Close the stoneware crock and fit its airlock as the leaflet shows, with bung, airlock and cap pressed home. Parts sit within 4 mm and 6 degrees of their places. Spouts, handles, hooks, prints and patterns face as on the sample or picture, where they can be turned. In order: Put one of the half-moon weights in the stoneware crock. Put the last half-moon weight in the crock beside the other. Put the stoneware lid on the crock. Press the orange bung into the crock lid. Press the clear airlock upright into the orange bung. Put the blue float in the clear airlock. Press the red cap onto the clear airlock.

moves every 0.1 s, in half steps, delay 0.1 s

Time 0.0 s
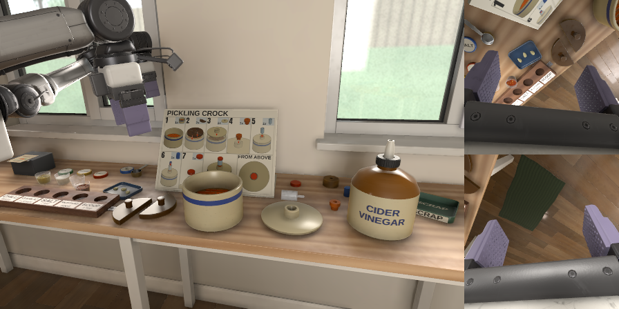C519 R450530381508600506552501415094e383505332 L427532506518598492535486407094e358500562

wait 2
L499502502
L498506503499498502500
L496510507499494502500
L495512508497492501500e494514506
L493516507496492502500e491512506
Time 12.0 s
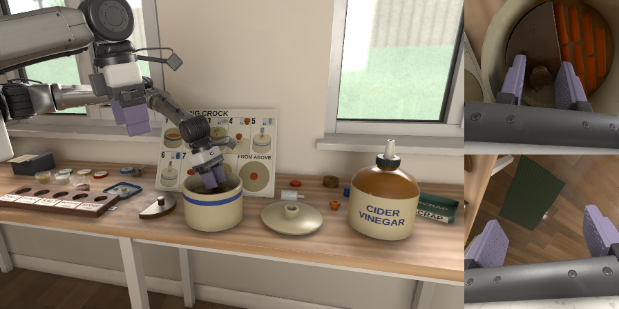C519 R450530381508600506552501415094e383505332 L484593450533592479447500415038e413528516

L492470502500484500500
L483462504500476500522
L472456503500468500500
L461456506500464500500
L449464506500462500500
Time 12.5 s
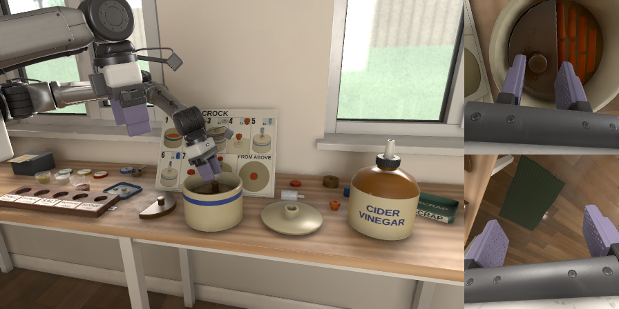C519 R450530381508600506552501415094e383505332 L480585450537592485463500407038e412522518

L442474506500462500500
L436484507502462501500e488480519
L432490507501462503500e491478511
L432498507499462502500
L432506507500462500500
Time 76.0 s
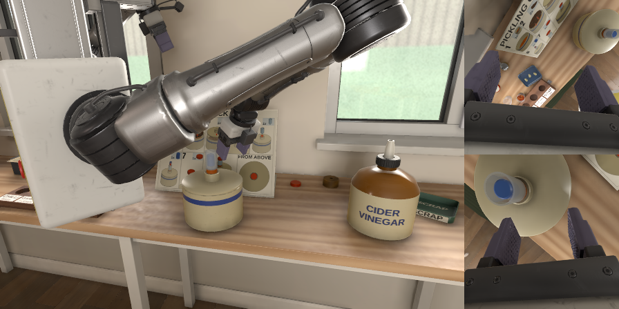C519 R498565439473589536581500558064e540488354 L445493504536593510525500403094e365491532

R606536513505528503500
R603538525504528500500
R597540541504528500500
R592542553503528499500e510528540
R583542567503528499500e506520561
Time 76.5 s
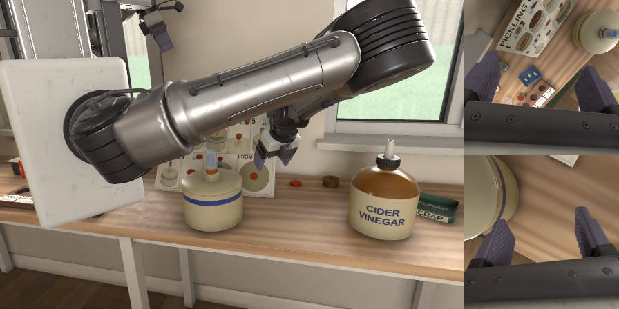C519 R526574443481587546593501537075e545499348 L445493504536593510525500403094e365491532

R575542576503526499500
R565542584500526500500
R555540592498528499500
R546540600498528499500
R539540603498528499500
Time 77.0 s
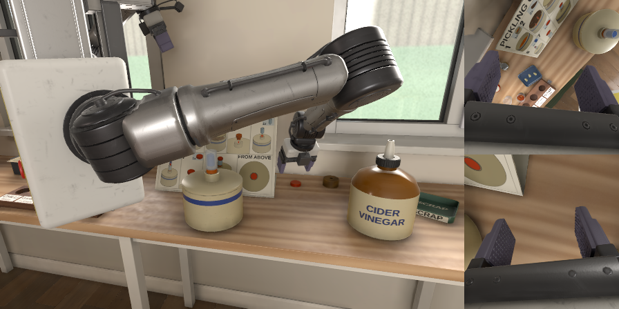C519 R545586462493587549599501513075e546507367 L445493504536593510525500403094e365491532

R532544603497526498500
R524544600497524498500
R516544591498520499500
R509540575498514499500
R505532553498508499500
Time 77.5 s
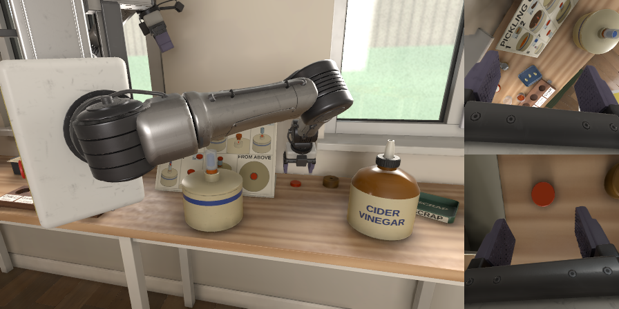C519 R554598488504588547600500490075e539520394 L445493504536593510525500403094e365491532

R499522535500504500500
R498510518
hold
R499500502
R499500502
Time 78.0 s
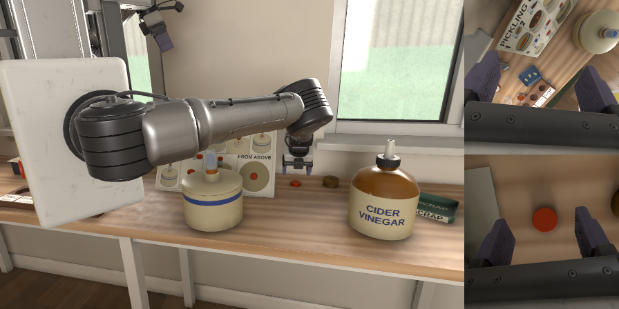C519 R555603495506588546599500486075e535527402 L445493504536593510525500403094e365491532

R499502502500500500480
R501514503
R500530504
R498540506
R500542507
R501534506
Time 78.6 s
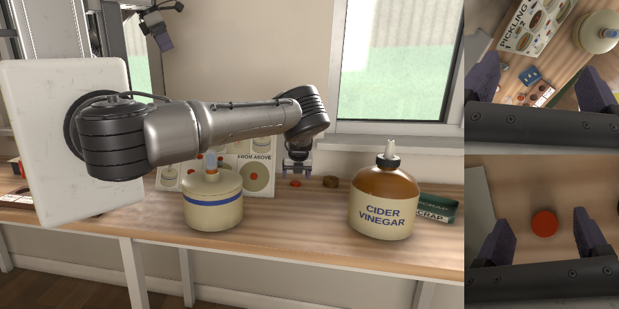C519 R555608496506588546599500486067e534532404 L445493504536593510525500403094e365491532

R502526504500500500476
R501512503
R499502502
hold
hold
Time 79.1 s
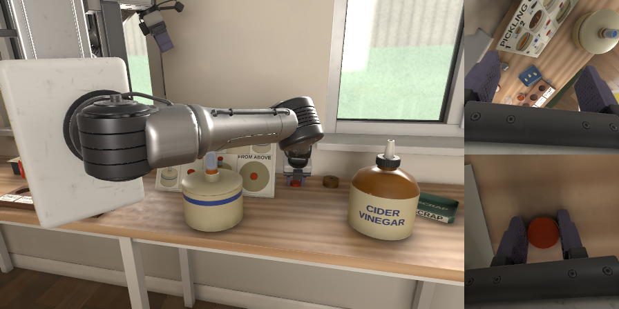C519 R555614497506588546599500486038e532537405 L445493504536593510525500403094e365491532

R500500500500500500494
hold
R500498500
R499488497
R500474496498498499500
R500450493496494500500
R498430489494492501500e514444485
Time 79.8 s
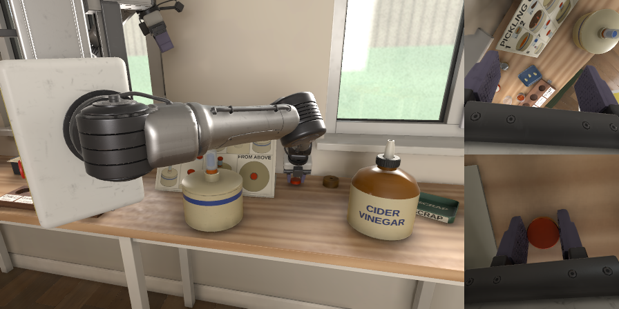C519 R555610497506589546599500488038e533534405 L445493504536593510525500403094e365491532

R495410482494490501500e516432475
R492400479494488501500e515426469
R488398471494486501500
R480398464493486500500
R471406456493486500500
